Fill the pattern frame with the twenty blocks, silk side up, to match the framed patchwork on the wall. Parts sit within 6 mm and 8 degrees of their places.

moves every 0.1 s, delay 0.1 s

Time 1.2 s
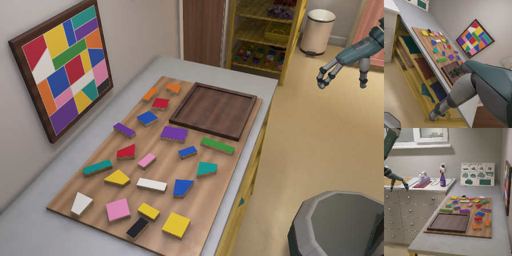C542 R607625442500600500400500501096t515488623i521606624m504606625e594495446

hold
Rm500498500
Ri498500500m500481499
Ri496500500m500456485
Ri495500500m501444462
Ri496500500m502456456
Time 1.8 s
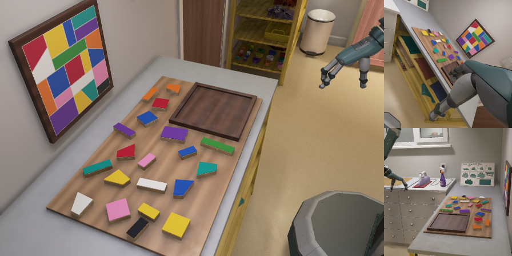C542 R607625442500600500400500501087t515488623i519605624m504575619e594495446

Rm502480467
Rm501495485
Rm501498493
Rm500500495
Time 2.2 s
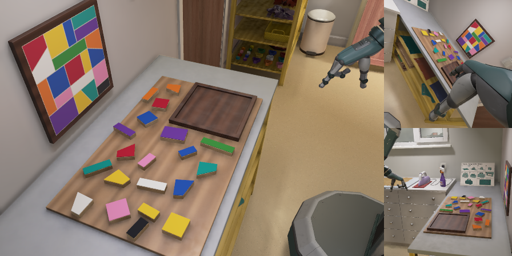C542 R607625442500600500400500501072t515488623i516605624m506544579e594495446

Rm500500496 B500500502
B500500509
B500500518
B500500527
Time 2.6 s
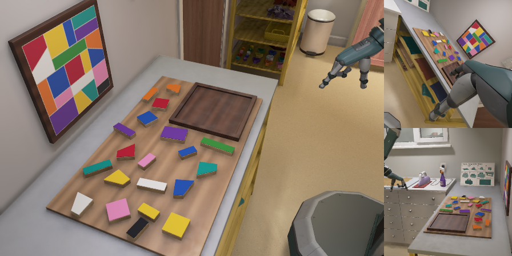C542 R607625440500600500400500499072t515488623i516605624m506544574e594495445

B500500535
B500500543
B500500550
R500500499 B500500557
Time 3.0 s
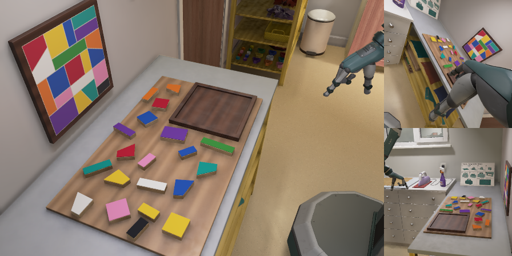C542 R607625431500600500401500488072t515488623i516605624m506544574e594495435

B500500562
B500500568
B500500572
B500500576
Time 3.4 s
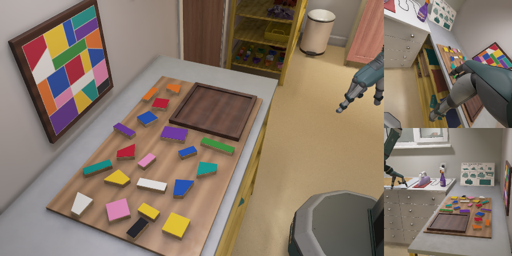C542 R610625415500600499405500469072t515488623i516605624m506544574e596495417

B500500579
B500500581
B500500581
B500500581
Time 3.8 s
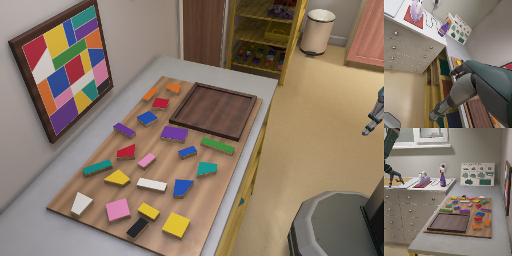C542 R617625397500600500415500447072t515488623i516605624m506544574e603495396

B500500581
B500500578
B500500575
B500500571
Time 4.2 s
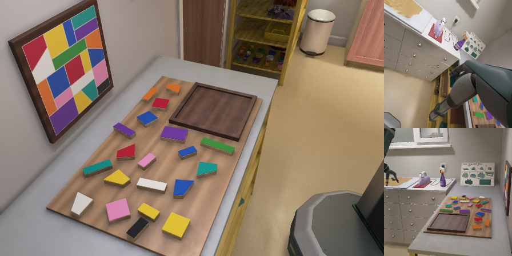C542 R629625381500600500431500428072t515488623i516605624m506544574e615495376

B500500567
B500500562
B500500555
B500500548
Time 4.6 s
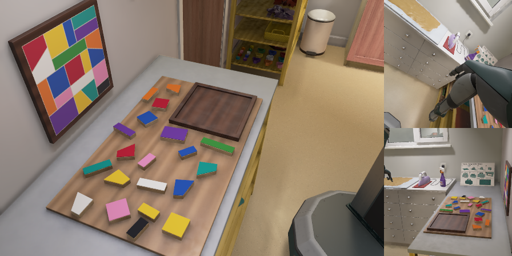C542 R641625370500600500447500416072t515488623i516605624m506544574e629495363

B500500540
B500500533
B500500525
B500500516
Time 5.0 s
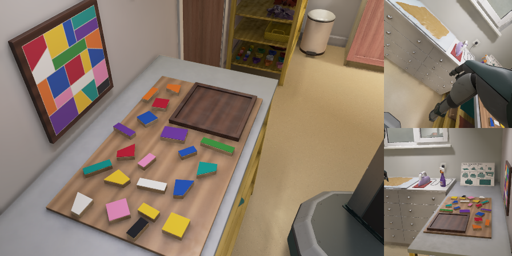C542 R649625365500600500457500410072t515488623i516605624m506544574e639495356

R499500501 B500500507
B505500501
B515500499
B528500499
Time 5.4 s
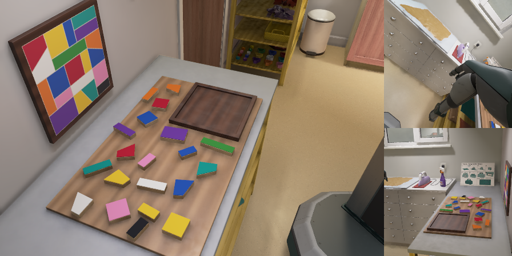C542 R650625364500600500458500409072t515488623i516605624m506544574e641495354

B539500500
B549500500
B556500501
B561500501
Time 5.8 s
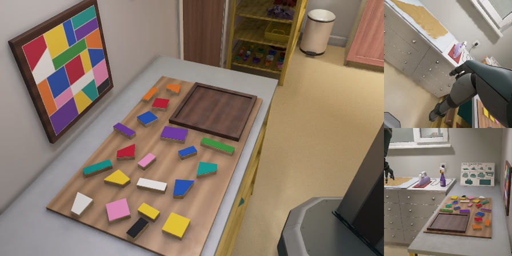C542 R633625355500600500458500409072t515488623i516605624m506544574e627495346

B563500501
B563500501
B560500501
B554500500
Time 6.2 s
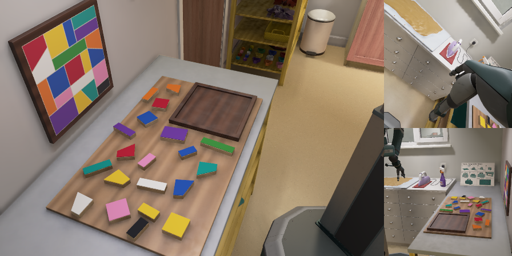C542 R610625340500600500459500409072t515488623i516605624m506544574e604495332

B546500500
B537500500
B526500500
B513500500
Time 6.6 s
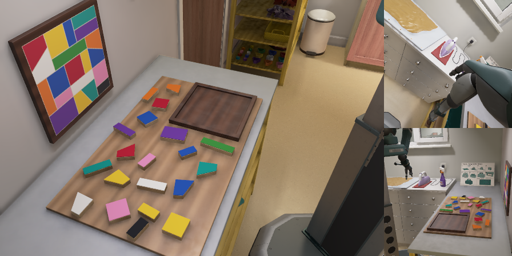C542 R593625330500600500459500409072t515488623i516605624m506544574e586495321

B503500496
B499500486
B499500472
B500500459
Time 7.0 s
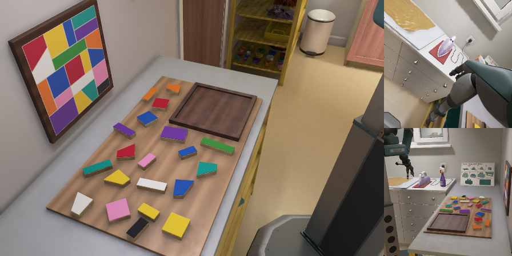C542 R591625331500600500456500410072t515488623i516605624m506544574e582495320

B500500447
B500500438
R500499501 B500500431
B500500427
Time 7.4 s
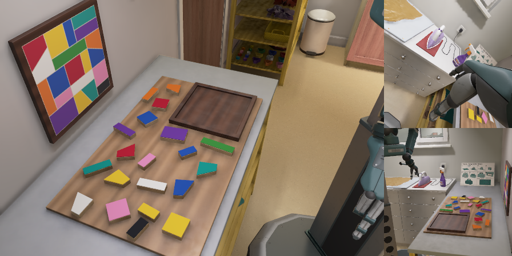C542 R579625338500600500442500419072t515488623i516605624m506544574e570495328

B500500426
B500500428
B500500432
B500500438
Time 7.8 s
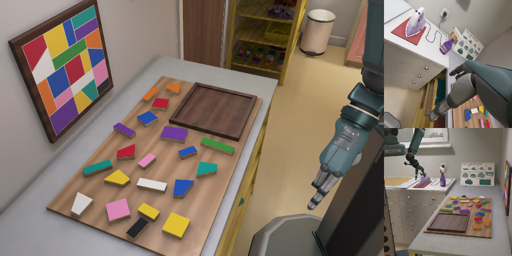C542 R566625351500600500425500434072t515488623i516605624m506544574e555495343

B500500447
B500500458
B500500471
R501500500 B500500485
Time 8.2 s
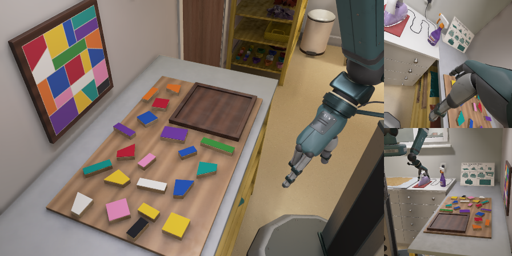C542 R559625361500600500416500446072t515488623i516605624m506544574e547495356

R501500499
hold
hold
hold
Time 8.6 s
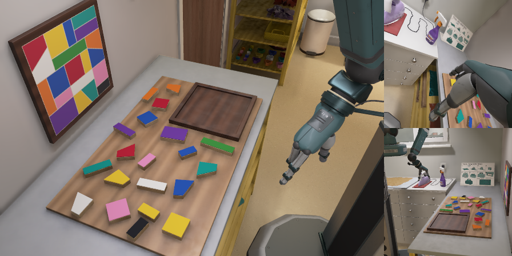C542 R559625362500600500415500447072t515488623i516605624m506544574e546495358

R494501500500501500500t500505501i500491501
R487502500500503501500t500512501i500484501
R477503501499505501500t500512501
R468503503499507502500t500512500i500494500
